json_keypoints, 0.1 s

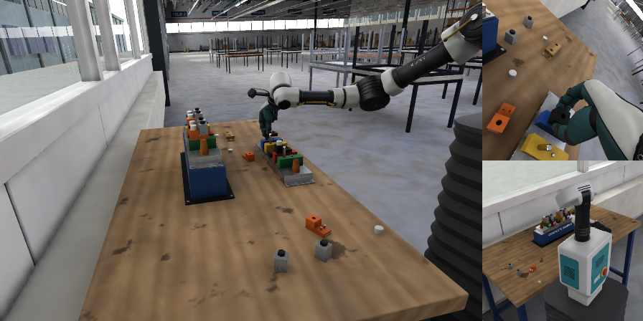R 383 -701 984, 1 0 -100, -12 -99 0, 22, tips 15 28 124, 23 66 125, 6 66 125, -10 43 56, -22 42 51. Base. Camera 911 346 1327, -34 -86 -37, -92 38 -4
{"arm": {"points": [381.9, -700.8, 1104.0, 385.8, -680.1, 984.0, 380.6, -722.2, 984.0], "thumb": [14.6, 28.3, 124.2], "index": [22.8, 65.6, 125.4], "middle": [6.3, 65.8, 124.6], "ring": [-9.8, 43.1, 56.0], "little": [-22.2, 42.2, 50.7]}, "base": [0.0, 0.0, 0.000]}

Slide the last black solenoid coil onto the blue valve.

{"arm": {"points": [381.7, -700.5, 1093.1, 384.7, -687.2, 973.1, 381.4, -714.4, 973.1], "thumb": [17.5, 52.4, 116.2], "index": [21.3, 51.7, 121.2], "middle": [6.1, 54.8, 120.8], "ring": [-9.9, 42.4, 55.7], "little": [-21.7, 41.7, 51.1]}, "base": [0.1, -0.1, 0.000]}
